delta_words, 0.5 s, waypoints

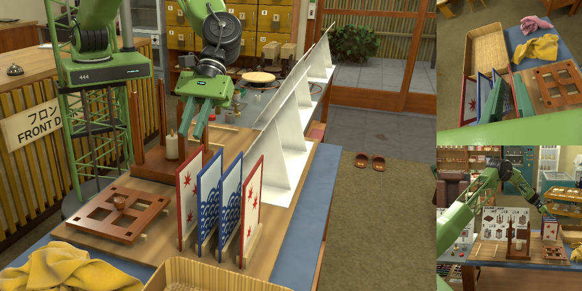R -58 310 680, -27 67 -69, -93 1 37, 20. Base. Camera 566, 0 43 90, 100 -1 0

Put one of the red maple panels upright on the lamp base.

R right 2 down 59 away 1 tipaway 0 B500500500
